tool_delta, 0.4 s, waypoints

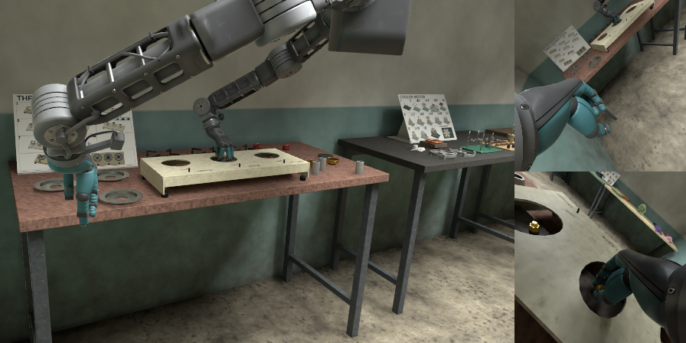R -102 436 1618, 0 100 0, 69 0 -72, 7, tips 15 36 124, 24 57 125, 6 59 125, -10 41 61. L -292 312 748, 1 100 0, 23 0 -97, 27, tips 15 -26 125, 23 -68 125, 6 -68 125, -10 -40 66. Base. Camera 490, 2 27 96, 100 -6 0

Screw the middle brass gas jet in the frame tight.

R500501500500499597493t502516495i498494498m500492497r500501496 L500500500500500500499t500500500m500500500r500500500
